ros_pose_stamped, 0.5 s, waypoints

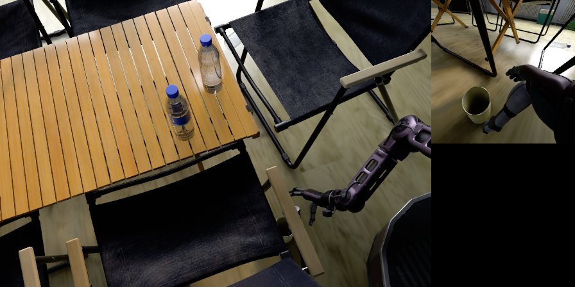R 368 -372 151, 55 14 -82, 24 -97 -1, 81, tips 13 -19 99, 18 98 99, 3 99 100, -10 99 97, -23 95 81. Camera 673 21 1520, -8 -48 -88, -94 32 -9
pose: {position: {x: 0.3684, y: -0.3716, z: 0.1508}, orientation: {x: -0.948, y: -0.115, z: -0.293, w: 0.039}}
gripper: {position: 0.0806}
thumb: {thumb_x: 0.0127, thumb_y: -0.0194, thumb_z: 0.0986}
index: {index_x: 0.0176, index_y: 0.0983, index_z: 0.0988}
middle: {middle_x: 0.0031, middle_y: 0.0991, middle_z: 0.0996}
ring: {ring_x: -0.0105, ring_y: 0.0989, ring_z: 0.0970}
little: {little_x: -0.0231, little_y: 0.0947, little_z: 0.0808}

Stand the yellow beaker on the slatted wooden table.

pose: {position: {x: 0.3834, y: -0.3618, z: 0.1289}, orientation: {x: -0.945, y: -0.122, z: -0.300, w: 0.040}}
thumb: {thumb_x: 0.0131, thumb_y: -0.0195, thumb_z: 0.0985}
ring: {ring_x: -0.0105, ring_y: 0.0987, ring_z: 0.0971}
little: {little_x: -0.0239, little_y: 0.0967, little_z: 0.0795}
